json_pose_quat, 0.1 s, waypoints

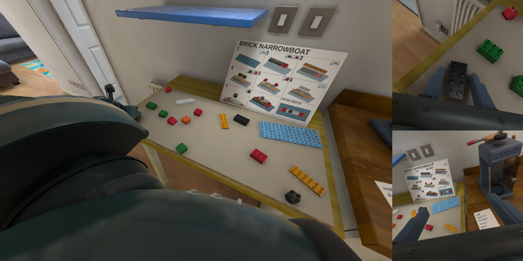R 346 -273 388, 87 33 -38, 34 -94 -5, 110. L 249 577 37, 53 50 -69, 68 -73 -1, 46. Base. Head 41 47. Camera 89 52 423, 51 45 -73, 66 -75 0
{"right": {"position": [0.346, -0.273, 0.388], "rotation": [0.116, -0.819, -0.128, -0.547], "gripper": 0.110}, "left": {"position": [0.249, 0.577, 0.037], "rotation": [0.148, -0.856, -0.334, -0.366], "gripper": 0.046}, "base": [0.000, 0.000, 0.000], "head": [0.719, 0.818]}

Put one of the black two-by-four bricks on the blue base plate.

{"left": {"position": [0.249, 0.577, 0.036], "rotation": [0.144, -0.859, -0.327, -0.367], "gripper": 0.006}, "base": [0.000, 0.000, -0.001], "head": [0.716, 0.818]}
